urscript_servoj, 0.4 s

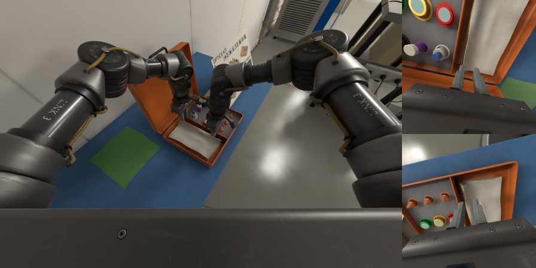R joints 91 5 -118 87 -62 4 113, 516 -67 100, -2 1 -100, -86 51 2, 20. L joints 88 0 -117 57 -67 13 -151, 607 87 98, -2 1 -100, -86 51 2, 20. Torso joints 812. Base. Head 0 57. Camera 120 0 694, 54 0 -84, 0 -100 0
servoj([1.5909, 0.0945, -2.0526, 1.5137, -1.0819, 0.0638, 1.9652]) # right
rq_move(208) # right
servoj([1.5319, 0.0010, -2.0385, 0.9978, -1.1704, 0.2207, -2.6299]) # left
rq_move(208) # left
set_torso([0.812])
set_base([0.000, 0.000, 0.0000])
set_head([-0.0016, 1.0001])

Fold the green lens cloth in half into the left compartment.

servoj([1.6359, 0.0976, -2.0619, 1.5903, -1.0854, 0.0529, 1.8269]) # right
rq_move(171) # right
servoj([1.5455, 0.1418, -1.9155, 1.3261, -1.2274, 0.0594, -2.2806]) # left
rq_move(176) # left
set_base([0.000, 0.000, -0.0004])
